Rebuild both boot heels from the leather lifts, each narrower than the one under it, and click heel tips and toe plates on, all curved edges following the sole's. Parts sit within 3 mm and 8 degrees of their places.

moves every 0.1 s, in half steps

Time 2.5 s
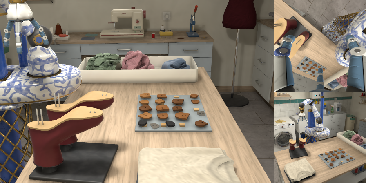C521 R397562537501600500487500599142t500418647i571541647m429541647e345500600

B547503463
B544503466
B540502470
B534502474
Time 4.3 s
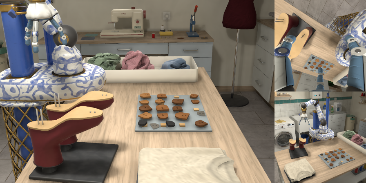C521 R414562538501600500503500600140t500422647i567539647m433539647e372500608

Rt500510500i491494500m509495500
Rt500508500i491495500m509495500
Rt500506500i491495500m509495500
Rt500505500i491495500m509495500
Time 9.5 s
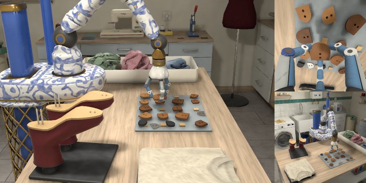C521 R522634593501600499595498470053t500465646i530517646m470517646e472508605

R434426435502466501500
R429432431500466503500
R427436427499466502500
R426440426500466503500
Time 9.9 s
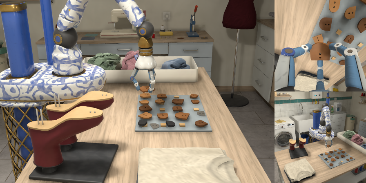C521 R507619578502600499600498495053t500465646i530517646m470517646e454497599

R423444426500466503500
R424446425500464503500
R424446425499464502500
R424446425499466502500
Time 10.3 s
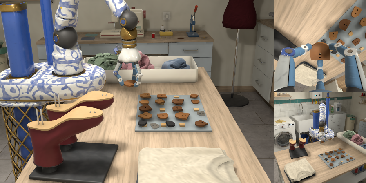C521 R490607562502600499598499522053t500465646i530517646m470517646e439492599

R423448423500466503500
R422452421500466503500
R421456419499466502500
R418460420499466502500
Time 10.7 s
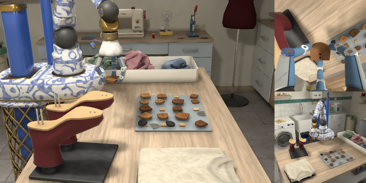C521 R473596545501600499589499546053t500465646i530517646m470517646e430490600

R418470420499466502500
R418480417499466502500
R417492414500466500500
R418502417500468500500
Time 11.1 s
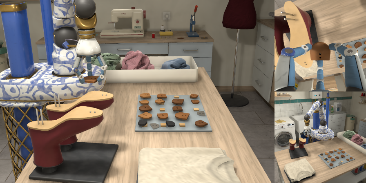C521 R454591527501600500573499568053t500465646i530517646m470517646e427491594

R426508429499476502500
R439506441499484502500
R459504458499490502500
R475504473
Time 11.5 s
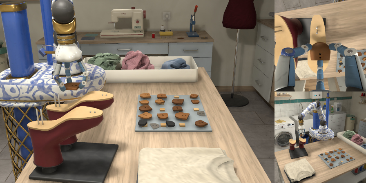C521 R440592513501600500563500578053t500465646i530517646m470517646e425494585

R488502489
hold
hold
hold
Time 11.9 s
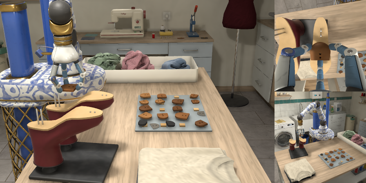C521 R439592512500600499563500578053t500465646i530517646m470517646e425494584

R485502503
R464504508497500500500
R443508512
R435510513
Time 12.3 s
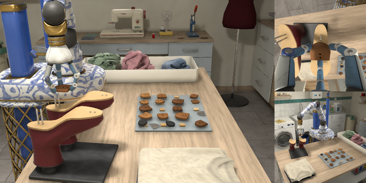C521 R431594513500600498563501578053t500465646i530517646m470517646e423493586

R451516508
R476518505
R493518502
R499522502
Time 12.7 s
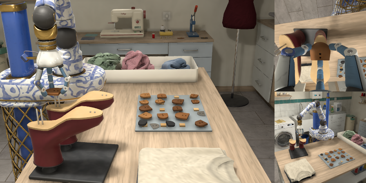C521 R424597515500600498563501578053t500465646i530517646m470517646e421493585

R500536500
R501550498
R501548498
R500534500t500509497i488492496m513493496
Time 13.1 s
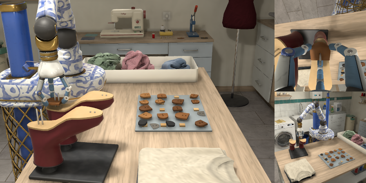C521 R424607515500600499563501578053t500465646i530517646m470517646e422496580

R500518500t500503499i496497499m504498499
R500506500t500499500i500501500m499500500
Rt500499500i501501500m499500500
Rt500498500i501501500m498501500
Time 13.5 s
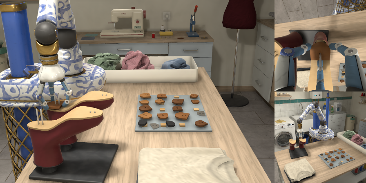C521 R424610515500600498563501578056t500463646i531518646m469518646e422496579

Rt500498500i502501500m498501500
Rt500496500i503502500m497502500
Rt500498500m496502500
hold
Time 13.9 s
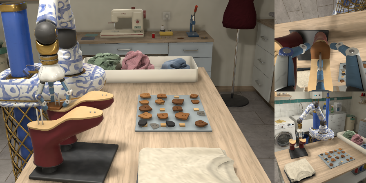C521 R424609515500600498563501578062t500460646i534520646m467519646e422496579

R500488500
R500470500m497502500
R502440501m499501500
R503412502t500499500
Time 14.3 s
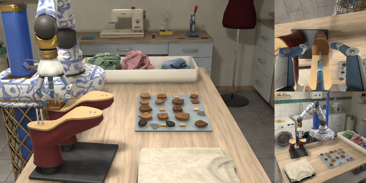C521 R424602515500600498563502578065t500460646i535520646m464520646e421494583

R531420526
R566448555
R587474571502502501500
R592492578502504501500t500501500i499499500m501500500
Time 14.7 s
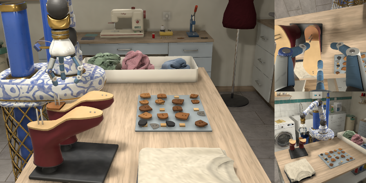C521 R437590525500600497564502577065t500459646i535520646m464521646e422490597

R593500579t500502500i497498500m503498500
R593504579501504498500t500501500i499499500m500500501
R593512579t500503500i496498500m503498500
R593520579503504500500t500500501i501500500m501500500
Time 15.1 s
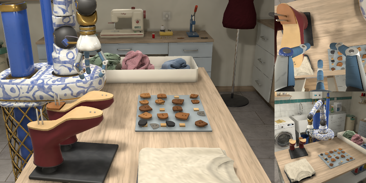C521 R455590540500600497566502575062t500461646i533519646m466520647e424488605

R592528578503504500500m501500500
R590532576t500499500i502501500
R590536576501504498500
R590540576
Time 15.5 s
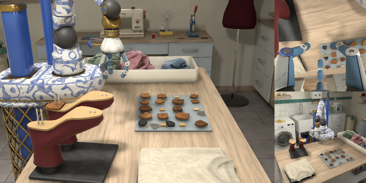C521 R475596557499600498567502574062t500461647i534519646m467520647e429488605

R589542575501504498500
R590544574
R590544574501504498500e559520472
R589544575
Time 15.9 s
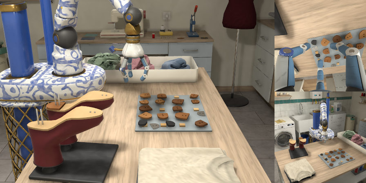C521 R497607575499600498570502571062t500461646i534519646m467520647e441492600

R589544575502504497500
R589544575
R589546575501502498500
R589548575501504498500
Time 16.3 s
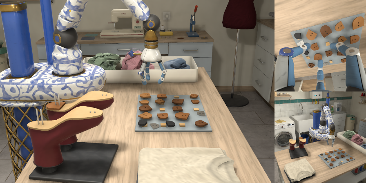C521 R517616591499600499571501570062t500461646i534519646m467520647e457499599

R587550574
R587552571500504497500
R585556570500504497500
R581562569501504498500
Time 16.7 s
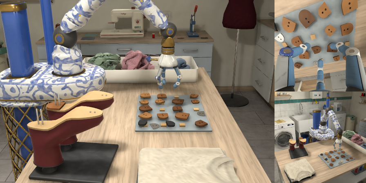C521 R534626605499600499573501568062t500461646i534519646m467520647e475512603

R569564558
R553564543
R532552527501502496500
R515536514
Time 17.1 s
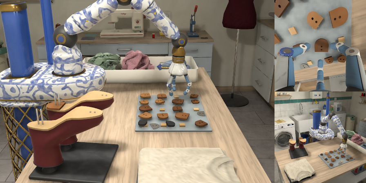C521 R548640617499600500575501567062t500461646i534519646m467520647e487525608

R504520505
hold
hold
R501500498
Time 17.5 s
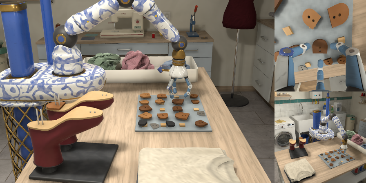C521 R548643617500600500575500566062t500461646i534519646m467520647e488527609

hold
R500506500
R500516500
R501528498498500499500
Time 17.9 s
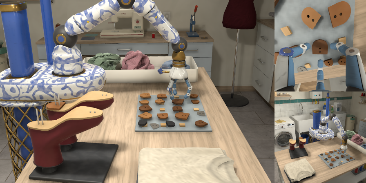C521 R549646617501600500575500566062t500461646i534519646m467520647e489528609

R501536498500500497500
R501530498500500497500
R498520499t500501500i499499500m501499500
R500510500t500505500i496498500m504497500
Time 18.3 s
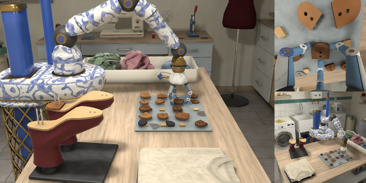C521 R549651617502600499575499566061t500461646i534519646m467519647e491531609

R500504500
Rt500505500i496498500m504497500
Rt500504500i496498500m504498500
Rt500503499i495497499m504497499
Rt500508497i489493496m510494496
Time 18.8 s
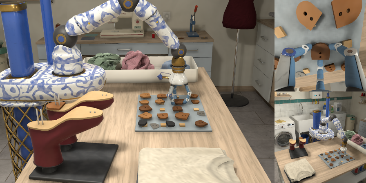C521 R549652617502600499575499566052t500466647i530518647m471517647e491532609

Rt500513495i483490493m516491493
R500488500t500513496i484490494
R498470499
R487444490m515492495
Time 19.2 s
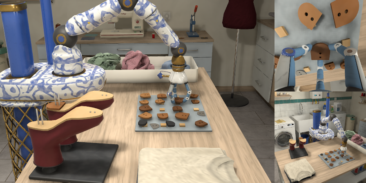C521 R549649617502600499575499566050t500467646i529517646m472516646e490529609

R474422478
R455416460500498500500
R440422444500496500500
R430430434500496503500
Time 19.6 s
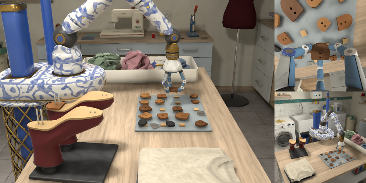C521 R540632609503600499574498567050t500467646i529517646m472516646e478514604

R425438430500496503500
R423444426500496503500
R420446424500496503500
R420450424500496503500
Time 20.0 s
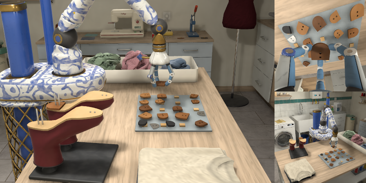C521 R522619593503600499572499570050t500467646i529517646m472516646e461502598

R418452423500496503500
R418454423500496503500
R418456423499496502500
R418456423499496502500
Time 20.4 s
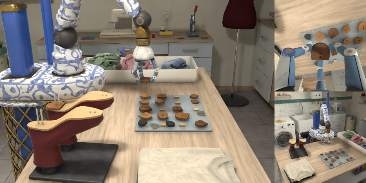C521 R507610578502600499570499572050t500467646i529517646m472516646e444494597

R418454423
R418456423500496503500
R418458423
R418458420500496503500
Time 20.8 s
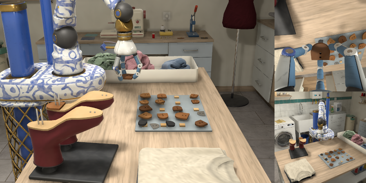C521 R486599559502600499568499574049t500467646i529517646m472516646e432490600

R418462420499496502500
R415470420499496502500
R413476419
R415486417499498502500
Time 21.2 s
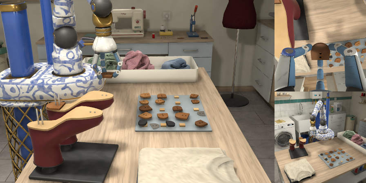C521 R467592541502600499566500575049t500467646i529517646m472516646e426489600

R413498416499496502500
R412506418499496502500
R413508419499496502500
R423508426
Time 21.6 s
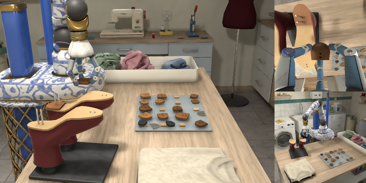C521 R450592525501600499564500577049t500467646i529517646m472516646e424491592

R435508437
R454506455
R472504474500498500500
R487502487
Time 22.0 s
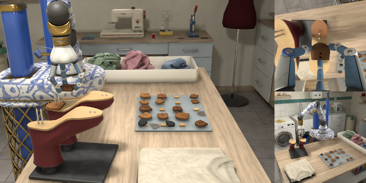C521 R437593513501600500563500578050t500467646i529517646m472516646e422494584

R496500495497500500500
hold
hold
R485502503
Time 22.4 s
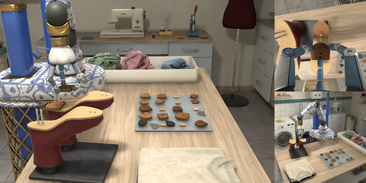C521 R436594512501600498563501578050t500467646i529517646m472516646e422494584

R470504507
R454506510500502503500
R447508510
R464512508500500503500m514491495
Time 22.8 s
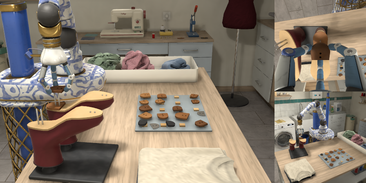C521 R427595514500600498563501578049t500467646i529517646m472516646e420493586

R485516503
R497518500
R498520499
R498534499
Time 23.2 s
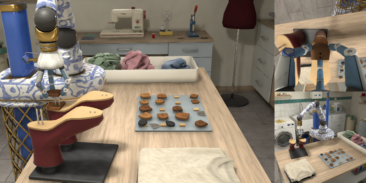C521 R425598515499600499563502578050t500467646i529517646m472516646e420494584

R500546500
R500542500
R500530500t500509497i488492496m511494496
R500516500t500503499i496497499m504498499
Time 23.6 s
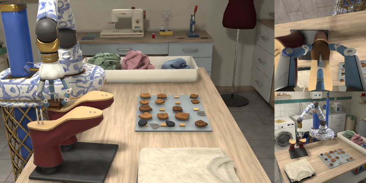C521 R425608514499600499563502578050t500467646i529517646m472516646e420496579

R500506500t500499500i501500500m499500500
Rt500499500i501501500m499501500
Rt500498500i501501500m498501500
Rt500498500i502501500m498501500
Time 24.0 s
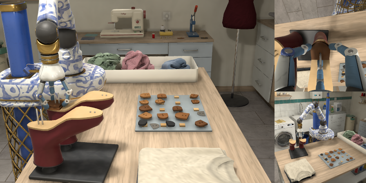C521 R425609514499600499563502578054t500465646i531518646m470517646e420496579

Rt500497500i502501500m498501500
Rt500499500i503502500
R500490500t500499500i501501500m498501500
R500472500t500499500m498501500
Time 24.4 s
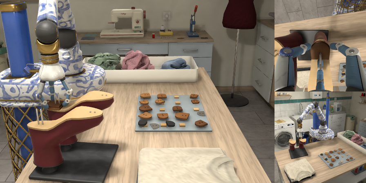C521 R425608514499600499563502578059t500463646i533519646m468518646e420496580

R502444501m498501500
R505414504i501500500m499501500
R530418523500512500500
R570448551500530500500
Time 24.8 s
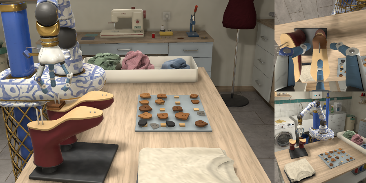C521 R426594515499600498564502577060t500462646i533519646m467519646e420492589

R593476569503542500500
R599492575503548500500
R599506575503550500500t500501500i498499500m502499500
R599520575501552498500t500506499i492496498m508496498
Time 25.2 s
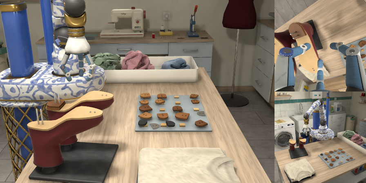C521 R449590532499600498588502548061t500462646i534519646m467519646e424489600

R595534573500552500500t500501500i498499500m502499500
R592546570501552498500t500506499i492496498m508496498
R589556568501552498500t500498501i503502501m496502501
R586562566501552498500i503502501m496502501
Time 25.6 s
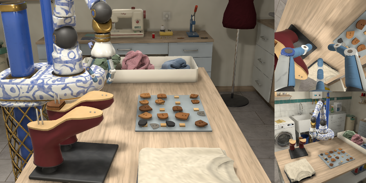C521 R467598546499600498599501515049t500466646i528516645m473516645e430489600

R584566564501552498500e545516471
R584570562501552498500
R582572560500550497500t500499500
R581576562500550497500
